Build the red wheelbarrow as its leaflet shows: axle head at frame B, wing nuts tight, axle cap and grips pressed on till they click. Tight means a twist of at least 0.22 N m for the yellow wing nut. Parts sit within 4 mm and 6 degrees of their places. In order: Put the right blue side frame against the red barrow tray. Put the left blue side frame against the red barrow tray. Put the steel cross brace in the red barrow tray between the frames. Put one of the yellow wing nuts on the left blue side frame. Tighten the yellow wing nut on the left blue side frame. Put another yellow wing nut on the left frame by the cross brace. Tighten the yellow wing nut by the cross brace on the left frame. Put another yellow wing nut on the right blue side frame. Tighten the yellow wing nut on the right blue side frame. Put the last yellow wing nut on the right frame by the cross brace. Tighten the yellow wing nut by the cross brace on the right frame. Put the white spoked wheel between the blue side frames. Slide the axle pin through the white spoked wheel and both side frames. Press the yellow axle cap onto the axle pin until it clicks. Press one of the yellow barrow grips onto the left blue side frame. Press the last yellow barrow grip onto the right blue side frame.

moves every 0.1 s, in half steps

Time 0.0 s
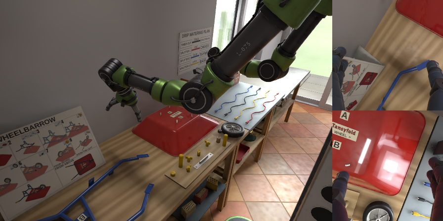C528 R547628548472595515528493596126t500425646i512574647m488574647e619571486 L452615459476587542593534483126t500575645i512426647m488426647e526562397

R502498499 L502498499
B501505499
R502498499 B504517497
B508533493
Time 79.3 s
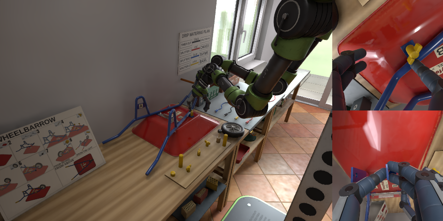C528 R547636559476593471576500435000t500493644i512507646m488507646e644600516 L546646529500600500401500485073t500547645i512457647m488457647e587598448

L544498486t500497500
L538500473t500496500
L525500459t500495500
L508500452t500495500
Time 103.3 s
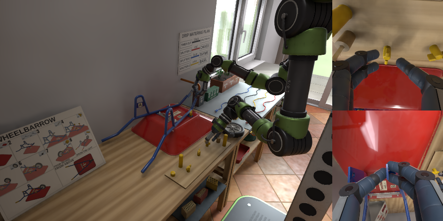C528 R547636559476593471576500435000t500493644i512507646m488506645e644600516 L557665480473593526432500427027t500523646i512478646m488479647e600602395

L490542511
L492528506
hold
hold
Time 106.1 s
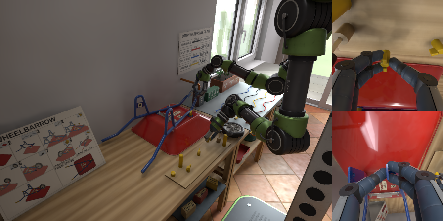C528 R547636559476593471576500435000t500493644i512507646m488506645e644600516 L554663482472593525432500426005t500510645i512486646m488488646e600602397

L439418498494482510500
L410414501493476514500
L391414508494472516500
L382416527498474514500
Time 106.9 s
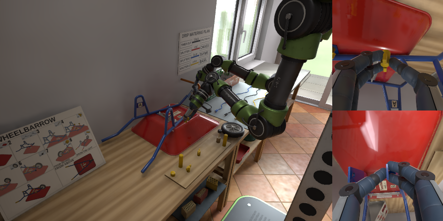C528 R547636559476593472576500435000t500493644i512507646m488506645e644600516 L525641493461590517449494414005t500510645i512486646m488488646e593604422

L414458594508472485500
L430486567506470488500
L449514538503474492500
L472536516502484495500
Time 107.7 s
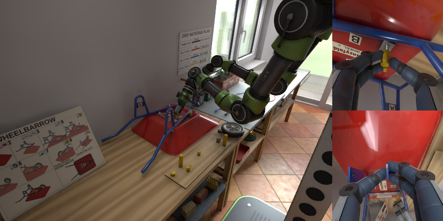C528 R547636559476593471576500435000t500493644i512507646m488506645e644600516 L512643506465593514464500407005t500510645i512486646m488488646e581599441

hold
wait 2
Ri500475485m500477487 L502500495
L501504493503500501500
hold
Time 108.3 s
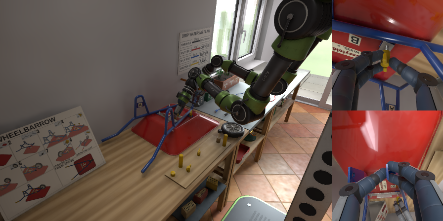C528 R547636559476593471576500435000t500493644i512507646m488506646e644600516 L512643506465593514464500407005t500510645i512486646m488488646e581600441

L500506496t500486494i500513495
L501506497
L501508497
L501510497
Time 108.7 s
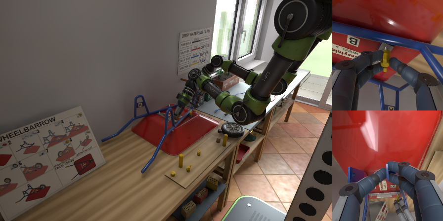C528 R547636559476593471576500435000t500493644i512507646m488506646e644600516 L512644506465593515464501407005t500510645i512487646m488488646e582600440

L501510497
L501508497
L501506497
L501506497
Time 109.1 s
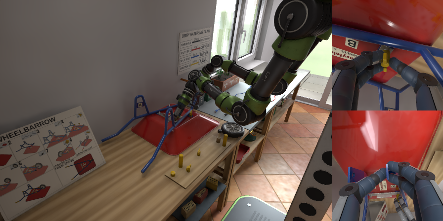C528 R547636559476593471576500435000t500493644i512507646m488506646e644600516 L512646506465593515464501407005t500510645i512487646m488488646e582600440

L501506497
L501506497
hold
hold
hold
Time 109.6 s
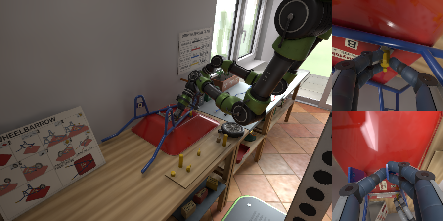C528 R547636559476593471576500435000t500493644i512507646m488506646e644600516 L512646506465592515464501407005t500510645i512487646m488488647e582600440

L499504498500534500500
L496504497500570500500
L496504495500600500500
L493502495500612500500
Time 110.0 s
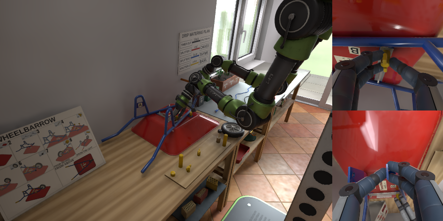C528 R547636559476593471576500435000t500493644i512507646m488506646e644600516 L511646506473593526435502424005t500510645i512487646m488489646e584602434

L494502496500616500500
L495502498501618502500
L495502498501618502500
L496502500502614504500
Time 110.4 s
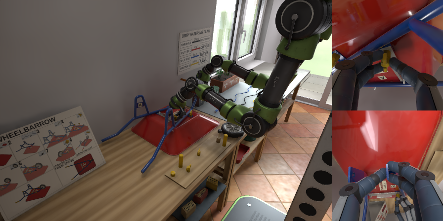C528 R547636559476593471576500435000t500493644i512507646m488506646e644600516 L511646506494593537403503476005t500510645i512487646m488489646e588603426

L496502500502584504500
hold
hold
hold
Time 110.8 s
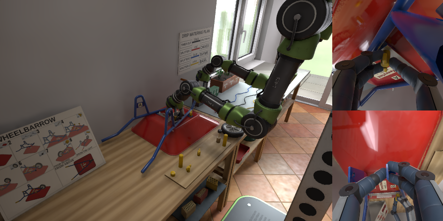C528 R547636559476593471576500435000t500493644i512507646m488506646e644600516 L510646506503593538400502504005t500510645i512487646m488489646e587603424

Li500514494
hold
Lt500490495i500510495m500509496
Lt500496499i500504499m500503499
L501500497497502499500t500501500i500499500m500499500
L502500499493502499500t500502500i500498500m500498500
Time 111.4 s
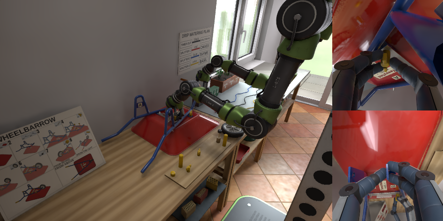C528 R547636559476593471576500435000t500493644i512507646m488506646e644600516 L510646506503593537400502505008t500511646i512485646m488487647e587603424

L504498498487502500500t500503500i500497500m500497500
L506498499483500501500t500504500i500496500m500496500
L509496500481500502500t500515500i500488500m500487500
L510494502479500503500t500523499i500481500m500480500
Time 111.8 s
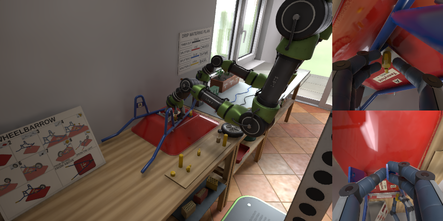C528 R547636559476593471576500435000t500493644i512507646m488506646e644600516 L511646506503596529400502505024t500520646i512478646m488480647e586603426

L510494502479500503500t500527500i500474500m500475500
L512494501479500501500t500520500i500479500m500481500
L512494503479500501500t500511500i500489500
L512494501479500501500i500497500
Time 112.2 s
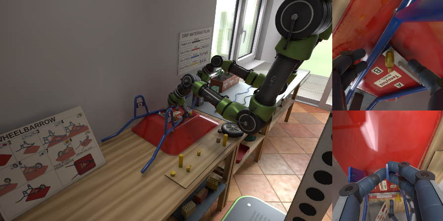C528 R547636559476593471576500435000t500493644i512507646m488506646e644600516 L512646506502598518400501505069t500543646i512456647m488459647e584602429

L512494501479500503500
L512494501481500502500
L511494504481502502500m500499500
L510496502480500501500
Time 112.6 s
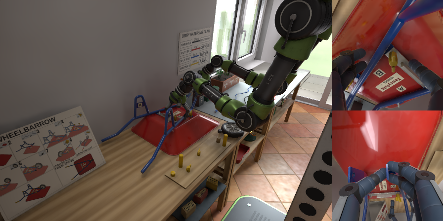C528 R547636559476593471576500435000t500493644i512507646m488506646e644600516 L514645507501600508400500505070t500544645i512457647m488458647e583602433

L512496501480500501500
L512498501
L511498499
L513500498
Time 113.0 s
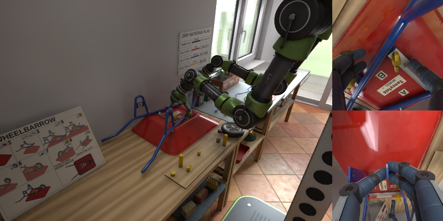C528 R547636559476593471576500435000t500493644i512507646m488506646e644600516 L515645507500600500400500505070t500544645i512457647m488457647e582601435

L513498498
L513498498
L510498497
hold
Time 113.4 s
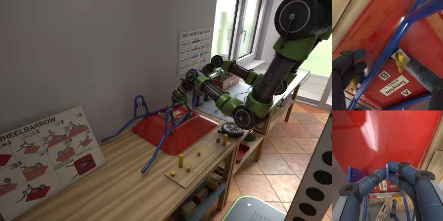C528 R547636559476593471576500435000t500493644i512507646m488506646e644600516 L517645507501600500400500505070t500544645i512457647m488457647e583601435

hold
hold
L509500514
L517500525
L530498530
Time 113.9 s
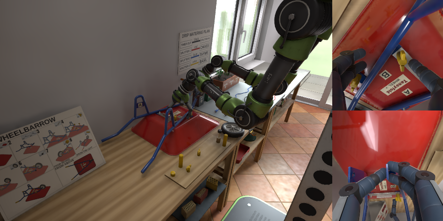C528 R547636559476593471576500435000t500493644i512507646m488506646e644600516 L518645508501600500400500505070t500544645i512457647m488457647e583601436

L538498524
L546498509
L546500494
L542500476t500497500
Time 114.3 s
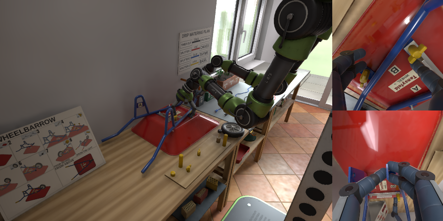C528 R547636559476593471576500435000t500493644i512507646m488506646e644600516 L524645511500600500400500505073t500547645i512457647m488457647e585601436

L531500463t500496500
L514500456t500495500
L496500451498500501500t500495500
L479500457
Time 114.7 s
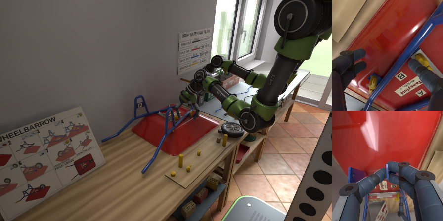C528 R547636559476593471576500435000t500493644i512507646m488506646e644600516 L527645506500600501400500505070t500544645i512457647m488457647e588603430

L467500467
L457500485
L454500502t500503501
L460500519t500504501
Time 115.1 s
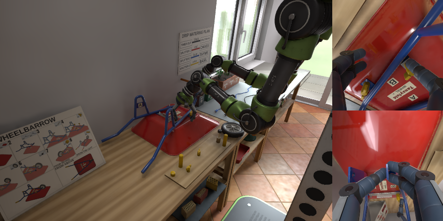C528 R547636559476593471576500435000t500493644i512507646m488506646e644600516 L521645502500600500400500505065t500539645i512457647m488457647e587603430

L470498534t500506501
L487498542t500506500
L504498545t500506500
L523498540t500504499
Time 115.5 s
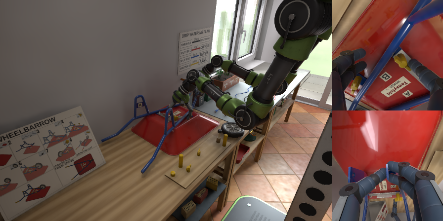C528 R547636559476593472576500435000t500493644i512507646m488506646e644600516 L518645507500600500400500505071t500545646i512457647m488457647e583601435

L536498529
L545498512
L547498495t500498500
L542498477t500496500
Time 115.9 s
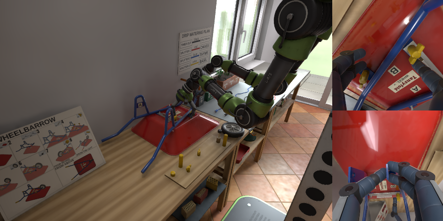C528 R547636559476593471576500435000t500493644i512507646m488506646e644600516 L523645511500600500400500505076t500550645i512457647m488457647e585601436

L532500465t500494500
L517500456t500493500
L500500449t500493500
L480500454t500495500
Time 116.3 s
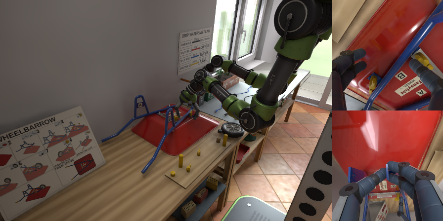C528 R547636559476593471576500435000t500493644i512507646m488506646e644600516 L527645506500600500400500506069t500543645i512457647m488457647e588603430

L468500465
L456500483
L455500499t500503501
L459500517t500504501
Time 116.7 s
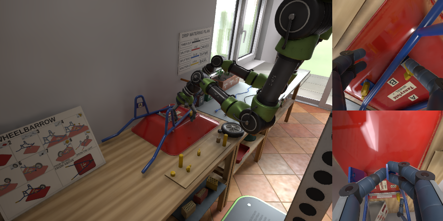C528 R547636559476593471576500435000t500493644i512507646m488506646e644600516 L521645502500600500400500505065t500538645i512457647m488457647e587603430

L471500532t500506501
L487498542t500506500
L502498546t500506500
L520498542
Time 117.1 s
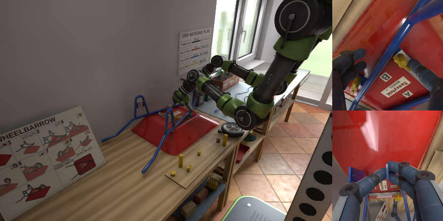C528 R547636559476593472576500435000t500493644i512507646m488506646e644600516 L518646506500600500400500505070t500543646i512457647m488457647e583601435

L535498532
L544500514
L547498497
L542500477t500497500
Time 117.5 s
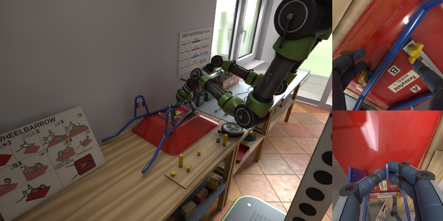C528 R547636559476593471576500435000t500493644i512507646m488506646e644600515 L523645511500600500400500505075t500549646i512457647m488457647e584601436

L532500465t500495499
L517500456t500494499
L501500451t500494499
L482500453t500496500
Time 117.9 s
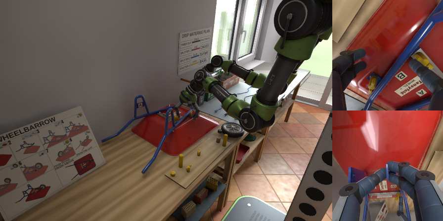C528 R547636559476593471576500435000t500493644i512507646m488506646e644600516 L527646506500600500400500506070t500544645i512457647m488457647e588603431

L468500462
L457500480
L454500497t500502501
L459500517t500504501
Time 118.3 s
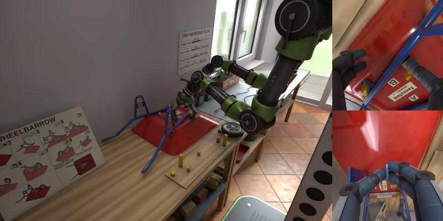C528 R547636559476593471576500435000t500493644i512507646m488506646e644600516 L522646502500600500400500505065t500539645i512457647m488457647e587603430

L468498531t500505501
L484498541t500506500
L499498545
L518498542t500505500
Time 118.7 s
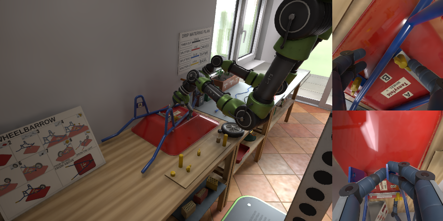C528 R547636559476593472576500435000t500493644i512507646m488506646e644600516 L518646507500600500400500505070t500544646i512457647m488457647e583601435

L533498533
L544498517
L548498499t500498500
L544498481t500496500
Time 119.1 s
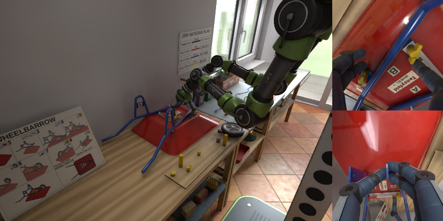C528 R547636559476593471576500435000t500493644i512507646m488506646e644600516 L523646511500600500400500505075t500549646i512457647m488457647e584601436

L535500468
L520498457t500494500
L504500452t500493499
L482500453
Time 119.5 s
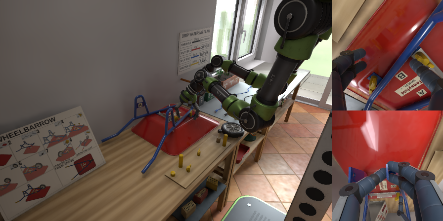C528 R547636559476593471576500435000t500493644i512507646m488506646e644600516 L527646506500600500400500506070t500544645i512457647m488457647e588603431

L469500464t500497500
L461500479
L462500494t500502500
L467500505t500504500
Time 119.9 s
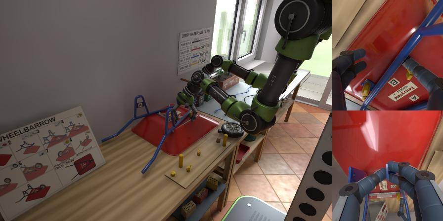C528 R547636559476593471576500435000t500493644i512507646m488506646e644600516 L522646502500600500400500505065t500538645i512457647m488457647e587603430

L473500513t500506500
L481500516t500507501
L487498515t500507501
hold
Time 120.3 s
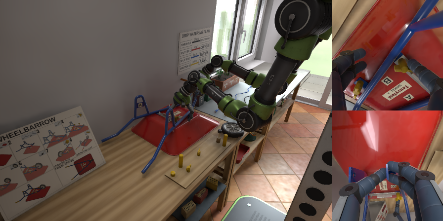C528 R547636559476593471576500435000t500493644i512507646m488506646e644600516 L519646504500600500400500505069t500543646i512457647m488457647e585602432

Lt500504500
L499498503
hold
hold
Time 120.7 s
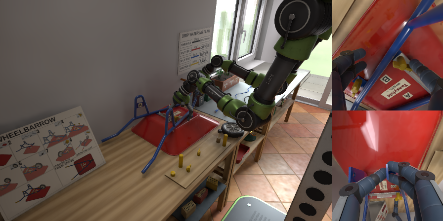C528 R547636559476593471576500435000t500493644i512507646m488506646e644600516 L518646505500600500400500505072t500546646i512457647m488457647e584602433

hold
L498498501500486500500t500498500i500504500m500504500
L497498504500468500500t500496500i500505500m500505500
L495498507500446500500i500505500
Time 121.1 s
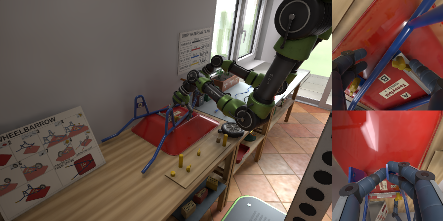C528 R547636559476593471576500435000t500493644i512507646m488506646e644600516 L518646505500600500400500499068t500545646i512459647m488460647e584601434

L493498508500430500500t500495500i500505500m500505500
L489498510500418500500t500495500i500505500m500505500
L488498508500410500500t500495500i500505500m500505500
L485498505500408500500t500495500i500505500m500505500
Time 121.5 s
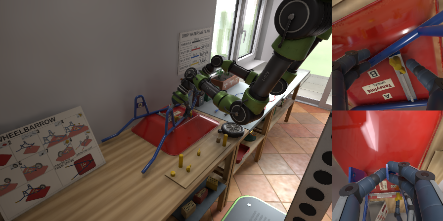C528 R547636559476593471576500435000t500493644i512507646m488506646e644600516 L516646507500600500408500460057t500539646i512465647m488465647e579599441

L484498503498410501500t500495500i500505500m500505500
L483496501498418501500t500495500i500505500m500505500
L482496500498428501500t500495500i500505500m500506500
L486498498500442500500t500495500i500505500m500506500
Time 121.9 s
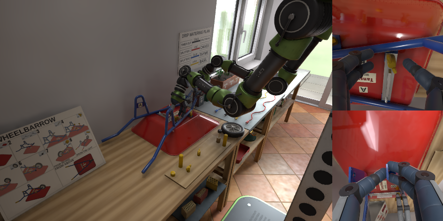C528 R547636559476593471576500435000t500493644i512507646m488506646e644600516 L514646507500600500436500423046t500533646i512470647m488471647e574595449

L489498496500456500500t500494500i500505500m500506500
L493498495t500494500i500505500m500506500
L496498495499486498500t500494500i500505500m500506500
L497500495t500494500i500505500m500506500
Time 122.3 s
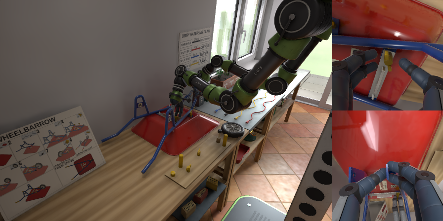C528 R547636559476593471576500435000t500493644i512507646m488506646e644600515 L512646507500600500451500413035t500527646i512475647m488477647e571593452

Lt500494500i500505500m500506500
Lt500494500i500505500m500506500
L500498496t500494500i500505500m500506500
Lt500494500i500505500m500506500
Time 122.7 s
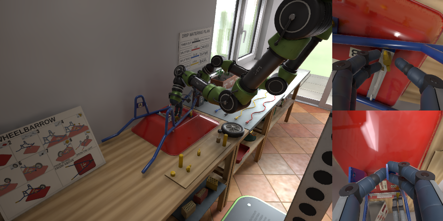C528 R547636559476593471576500435000t500493644i512507646m488506646e644600515 L512646507501600500452500412020t500520646i512481647m488484647e570593452

Lt500494500i500505500m500506500
Lt500494500i500505500m500506500
Lt500494500i500506500m500506500
Lt500494500i500501500m500504500
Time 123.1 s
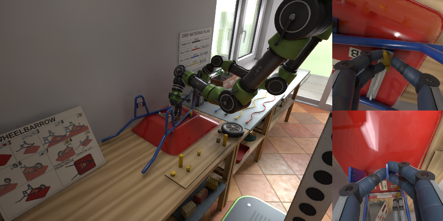C528 R547636559476593471576500435000t500493644i512507646m488506646e644600515 L511646506501600500452500412009t500513646i512485647m488490647e570593452

Lt500493497i500506497m500506497
Lt500482490i500515493m500515492
L502500499t500472482i500525488m500523487
Lt500470480i500527487m500525486
